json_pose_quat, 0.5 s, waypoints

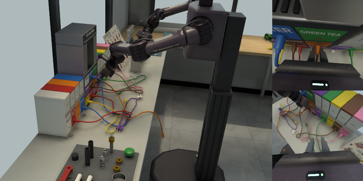R 438 -301 1016, 43 51 -74, 76 -64 0, 24. L 624 7 875, 57 0 -82, -1 -100 -1, 14. Base. Camera 185 1608 1620, 11 -89 -44, -99 -15 5
{"right": {"position": [0.438, -0.301, 1.016], "rotation": [0.149, -0.846, -0.395, -0.326], "gripper": 0.024}, "left": {"position": [0.624, 0.007, 0.875], "rotation": [0.003, -0.954, 0.006, -0.300], "gripper": 0.014}, "base": [0.000, 0.000, 0.000]}

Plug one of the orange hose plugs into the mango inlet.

{"right": {"position": [0.441, -0.301, 1.015], "rotation": [0.150, -0.847, -0.394, -0.324]}, "left": {"position": [0.640, 0.007, 0.876], "rotation": [-0.005, -0.956, 0.007, -0.294], "gripper": 0.000}, "base": [0.001, 0.000, 0.000]}
